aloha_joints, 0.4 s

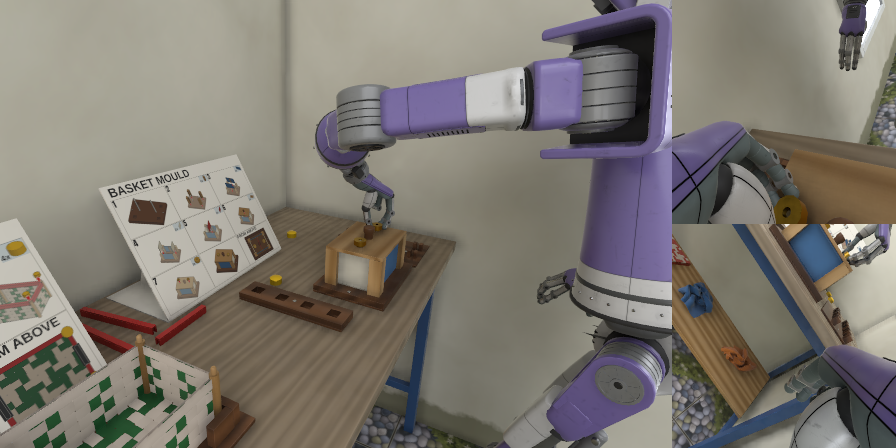R joints -54 19 -4 118 7 -1 -28, 96 -201 769, 31 -18 -93, 80 58 15, 96, tips 15 -12 123, 21 106 124, 4 106 125, -13 107 122. L joints 91 38 -101 75 124 -60 -82, 473 115 937, 0 0 -100, 24 97 0, 20, tips 15 -28 124, 24 -64 126, 5 -63 125, -10 -43 56. Torso joints 515. Base. Camera -193 823 1303, 71 -61 -36, -64 -77 4
[1.597, 0.656, -1.756, 1.309, 2.173, -1.039, -1.432, 0.21, 0.015, -0.028, 0.124, 0.024, -0.064, 0.126, 0.005, -0.063, 0.125, -0.010, -0.043, 0.056, -0.941, 0.323, -0.065, 2.065, 0.124, -0.015, -0.484, 1.00, 0.015, -0.012, 0.123, 0.021, 0.106, 0.124, 0.004, 0.106, 0.125, -0.013, 0.107, 0.122, 0.515, 0.000, 0.000, 0.000]

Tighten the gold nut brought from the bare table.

[1.592, 0.389, -1.748, 0.929, 2.160, -1.532, -2.051, 0.06, 0.017, -0.049, 0.117, 0.022, -0.051, 0.122, 0.005, -0.055, 0.122, -0.010, -0.043, 0.056, -0.942, 0.323, -0.065, 2.064, 0.123, -0.014, -0.484, 1.00, 0.015, -0.012, 0.123, 0.021, 0.106, 0.124, 0.004, 0.106, 0.125, -0.013, 0.107, 0.122, 0.515, 0.000, 0.000, 0.000]
